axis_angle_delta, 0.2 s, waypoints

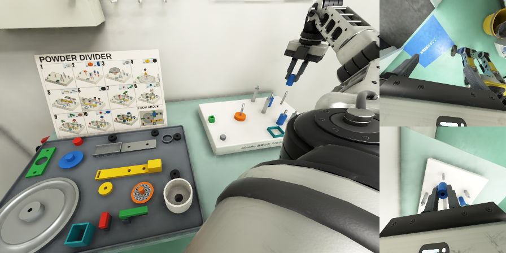R 185 -750 176, 0 1 -100, -100 10 0, 21. L 215 440 198, 0 0 -100, 0 -100 0, 110. Base. Head -47 42. Camera 97 -61 423, 51 -55 -67, -73 -68 0

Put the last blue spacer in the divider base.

right position: -0.2 -0.7 -2.4; rotation: -0.86 0.50 0.08 0.3; gripper: 0.0
left position: 0.0 0.0 0.0
base: 0.0 0.0 0.0
